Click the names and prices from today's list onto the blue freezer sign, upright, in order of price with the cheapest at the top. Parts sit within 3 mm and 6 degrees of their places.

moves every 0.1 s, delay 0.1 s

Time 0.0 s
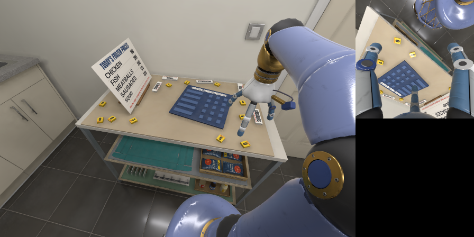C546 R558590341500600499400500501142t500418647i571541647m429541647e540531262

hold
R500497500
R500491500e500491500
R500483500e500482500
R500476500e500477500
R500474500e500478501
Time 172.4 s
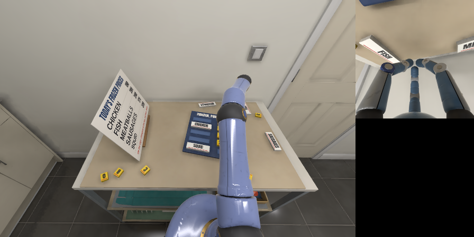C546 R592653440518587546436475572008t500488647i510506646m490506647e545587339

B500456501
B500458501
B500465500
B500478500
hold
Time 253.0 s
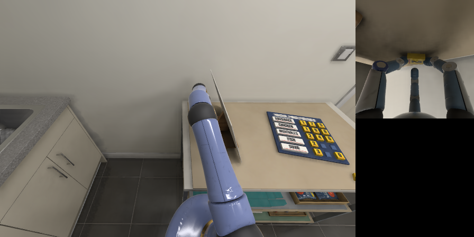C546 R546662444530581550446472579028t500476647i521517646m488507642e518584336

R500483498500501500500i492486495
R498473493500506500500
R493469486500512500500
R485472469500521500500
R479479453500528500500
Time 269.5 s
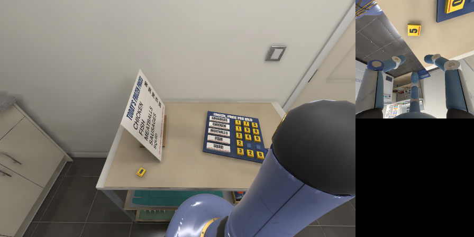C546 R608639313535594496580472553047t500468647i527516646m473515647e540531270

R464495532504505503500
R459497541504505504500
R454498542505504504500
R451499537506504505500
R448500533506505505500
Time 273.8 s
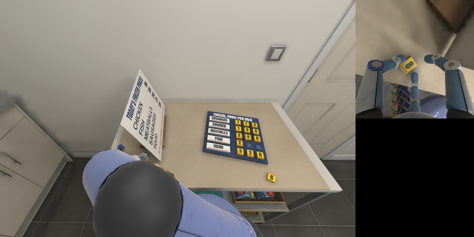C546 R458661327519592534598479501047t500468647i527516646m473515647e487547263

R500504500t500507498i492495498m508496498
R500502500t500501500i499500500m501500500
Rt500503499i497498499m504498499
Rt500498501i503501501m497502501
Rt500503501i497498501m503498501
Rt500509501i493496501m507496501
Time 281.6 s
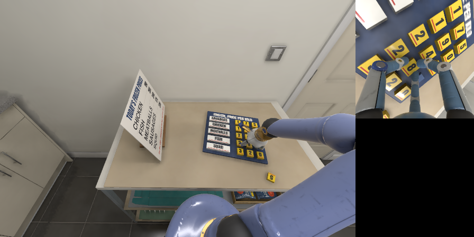C546 R592660363509592538594479527026t500476646i512507643m479513646e583547279

R502499499t500499499i503502500m499501499
R502492499t500499500m498501500
R501485499499498499500t500499500i503502501
R502480495495489497500t500495500i509505502m495502500
R503479490491478494500t500495501i510506503m496501500
R505482482489467493500i509505503m496501500
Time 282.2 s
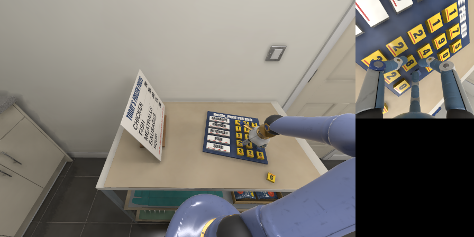C546 R593654362509593536592478533034t500473645i517510643m477515646e583547275

R506486477487460493500i506503502
R507490475486457494500i504502501
R507493475486456495500t500499500
R506496476487455497500
R506497476488455499500
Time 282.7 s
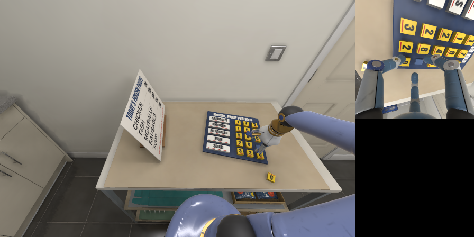C546 R596647350502598519545482588046t500469646i527515646m473516646e594554264

R506499476489455501500
R506500477489455503500
R506501477490455505500
R506503476491455507500
R506504476492455508500
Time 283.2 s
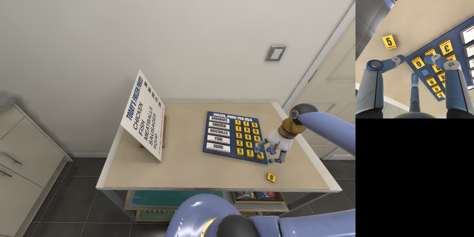C546 R599646337492600498465499594047t500468646i527516646m473516646e604565260

R506505475493455510500e517527498
R506507475494455512500
R507510474495457514500
R506513477495462513500
R505515481496469512500e505511502
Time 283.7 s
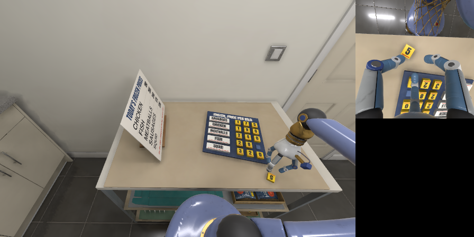C546 R602649323483596478409493540047t500468646i527516646m473516646e612578257

R503513488498479508500e501503504
R501509495499488505500
R500506498499494502500
R500503500500497501500
hold
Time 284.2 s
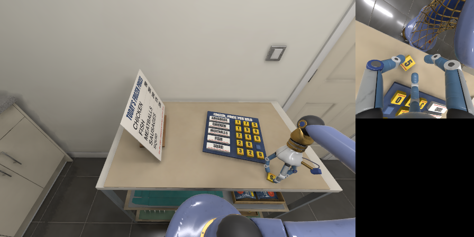C546 R603655317480592467402481507047t500468646i527516646m473516646e614582258

R500500500500500500500
hold
hold
R499507500
R499514501e500500504
R500514501e499496505
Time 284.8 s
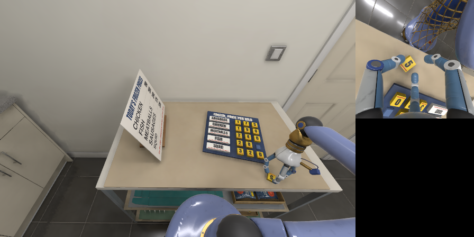C546 R603657318480592467402481506047t500468646i527516646m473516646e614583259

R500511500t500502500i498499500m502499500e498495504
R500507500
R500504500t500505499i493496498m507496498
R500502500t500500501i500499500m500499500
Rt500503499i496498499m504498499
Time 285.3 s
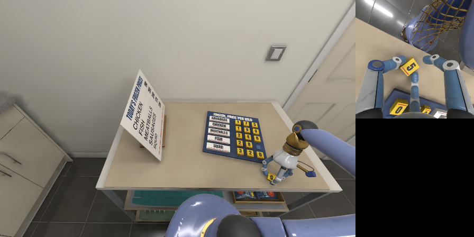C546 R603661318480592467402480506039t500471646i523514646m477514645e614582260

Rt500499500i502501501m498501501
Rt500502500i499500501m500500501
Rt500507501i495497501m505497501
Rt500511501i492495501m509495501
Rt500503499i495497498m505497498
Rt500504497i494496496m508494495
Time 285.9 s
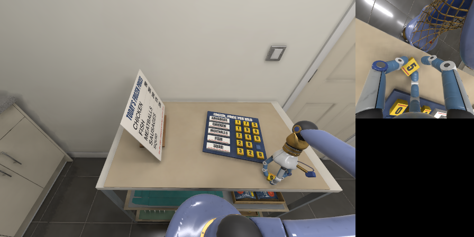C546 R603662318480592467402481506032t500476647i520511647m479513647e614582260

Rt500506495i493496495m510491493
Rm507492496
Rt500509497i495497498m507491497
hold
Ri498499500m506490497
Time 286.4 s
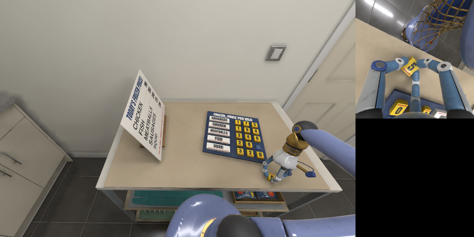C546 R603662318480592467402481506023t500476646i511506642m482513645e614582260

hold
R500498500
R500492500m507489495
R500485501500502500500
R500481504500510500500
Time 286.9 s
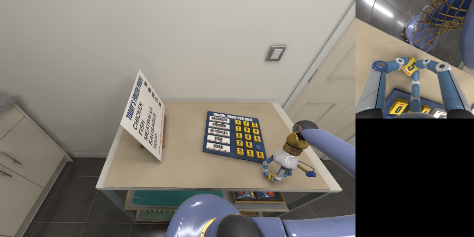C546 R603660318480592467402480506022t500477646i509505642m482513646e613581260

R501480507500521500500m506488496
R502482513500531500500
R502484518500537500500
R502488521500540500500
R502491520500540501500
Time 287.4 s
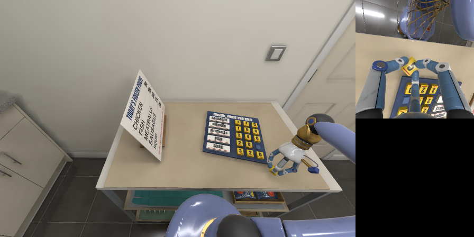C546 R603651323469592478413481546022t500476646i509505642m481513646e611576259

R502493520500540501500
R502494520501540500500
R501496519501540500500
R501497518501540500500
R500498519501540500500
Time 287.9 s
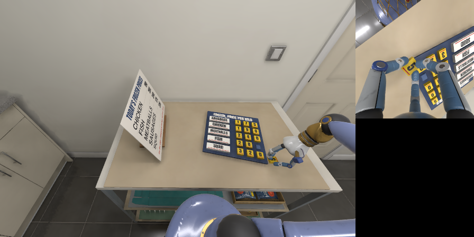C546 R604647335462592505466481592022t500476646i509505642m481512646e608571256

R500498519501540500500
R499499519501540500500m506488496
R499500520501541500500
R499501521501541500500
R498502522501540499500
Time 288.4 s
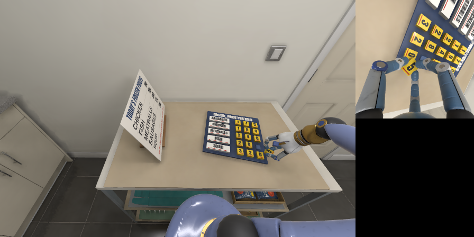C546 R604647346475592529537481591022t500476646i509505642m480512647e599560255

R497505523501540499500
R497507523501539500500
R498510521500534500500
R498512517500528499500
R498510510501519499500
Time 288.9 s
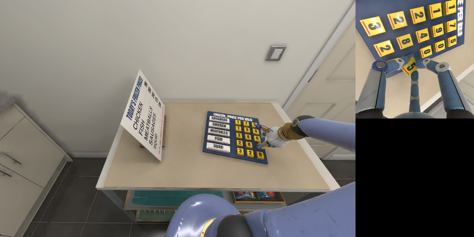C546 R604650358499592538588482545023t500476646i509505642m480512647e585547270

R498507504501512499500
R500505501500506499500e497499506
Re502501501
hold
hold
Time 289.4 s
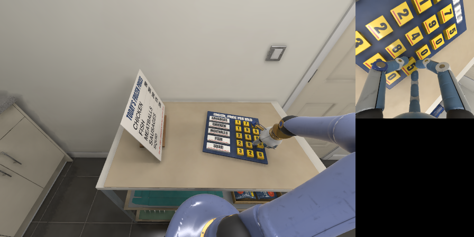C546 R604654361508592538595481525023t500476646i509505642m480512647e580545276

hold
hold
R500504499499501499500
R499508499499501498500
R499509500499501498500e501502505
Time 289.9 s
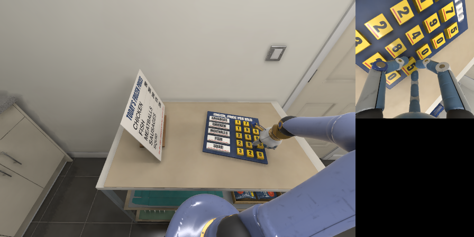C546 R604655360510592537595480525023t500476646i509505642m480512647e580545277

R500508499
R500506499
R499505500e505503500
R500504500
R501504500
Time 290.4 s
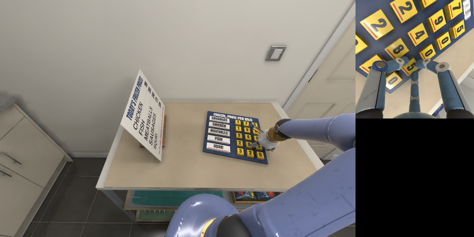C546 R604659360511592537595479525023t500476646i509505642m480512647e581547279

R500503500
R500503500e505503499
hold
R501503500
Rt501507498m508488495
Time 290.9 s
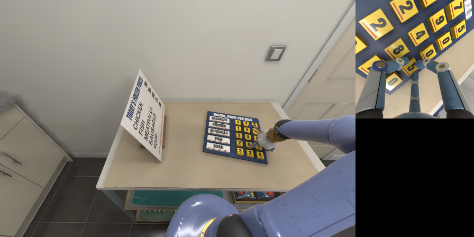C546 R604660360511592537595479525022t500477646i509505642m480512647e583548279

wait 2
R501502500t501505499i502501501m507490496
R501500500t500504499m505493497
Rt500501499i501500500m502497499e503501498
Rt500500499i499500499m499500500
Rt500499500i500500499m499501500
Rt500499500i501501500m498501500
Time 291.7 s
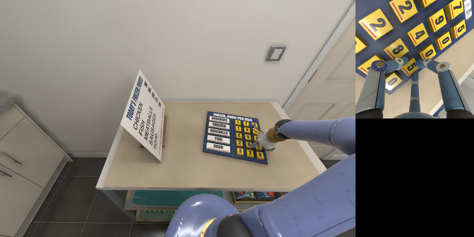C546 R604660360511592537595479525025t500476646i510506642m479513647e584548278

hold
Rt500497500i503501501m498501500
Rt500496500i503501500m498501500
R501499499i502501500
R501493499t500497501m498501500
R500484499t500495501i504503501m497501500
R500473496498502501500t500491501i514508503m493504500
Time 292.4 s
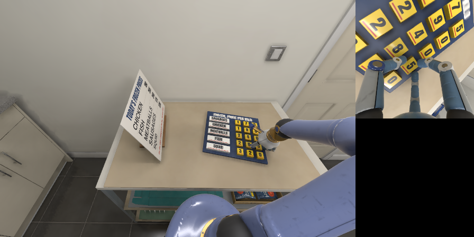C546 R604658360511592537595479525032t500471646i513507642m476515647e584548277

R501464490495504503500t500486501i520512504m489506500
R501458478493506505500t500484500i522513503m486508500
R501455466490507506500t500486500i519511502m486507500
R501459456488509507500t500492500
R502464450487510507500
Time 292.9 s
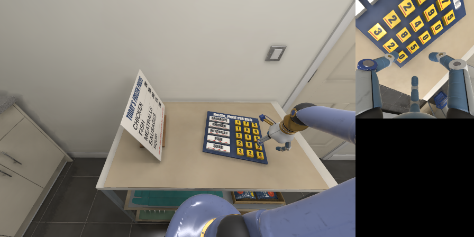C546 R605638349508597525598487517077t500452647i539522647m460523647e577542266

R502472445487510506500i503502500
R502479443487510506500e466488490
R501490448489508505500
R501500458491506504500
R501507472494504502500
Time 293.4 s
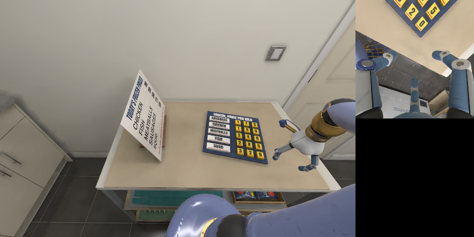C546 R605627321502600505600498502084t500450647i543525647m457525647e560534259

R500509486496502501500
R499507495
R500503499
hold
R500500500
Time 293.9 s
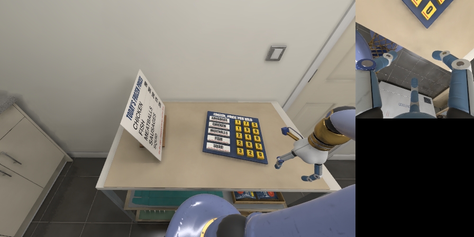C546 R605630315500600500600500500084t500450647i543525647m457525647e558534258

hold
hold
hold
hold
hold
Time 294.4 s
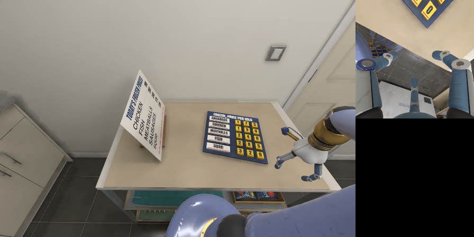C546 R605630315500600500600500500084t500450647i543525647m457525647e559534258

hold
hold
hold
hold
hold
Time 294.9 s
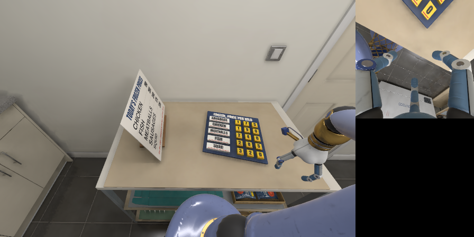C546 R605630315500600500600500500084t500450647i543525647m457525647e559534258

done
